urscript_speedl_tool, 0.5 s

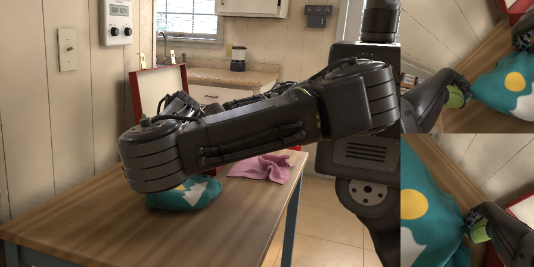R -53 445 1082, -2 100 1, -98 -2 18, 3, tips 16 43 121, 21 59 124, 4 62 124, -12 59 121, -28 61 109. L -115 369 866, -1 100 -1, 86 1 -51, 0, tips 16 -45 121, 21 -60 125, 4 -56 124, -13 -55 122, -28 -57 109. Base. Camera 461, 1 27 96, 100 -4 0

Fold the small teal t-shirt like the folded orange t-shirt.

speedl(in_tool([0.001, -0.007, 0.002, 0.00, 0.00, 0.00]), a=5) # right
rq_move(255) # right
set_thumb([0.001, 0.004, -0.001]) # right
set_index([-0.001, -0.004, 0.000]) # right
set_middle([0.000, -0.002, 0.000]) # right
set_ring([0.000, -0.004, 0.000]) # right
set_little([0.000, -0.004, 0.000]) # right
speedl(in_tool([0.000, 0.000, 0.000, 0.00, 0.00, 0.00]), a=5) # left
rq_move(255) # left
set_thumb([0.000, 0.000, 0.000]) # left
set_index([0.000, 0.000, 0.000]) # left
set_middle([0.000, 0.000, 0.000]) # left
set_ring([0.000, 0.000, 0.000]) # left
set_little([0.000, 0.000, 0.000]) # left
set_base([0.000, 0.000, 0.000])
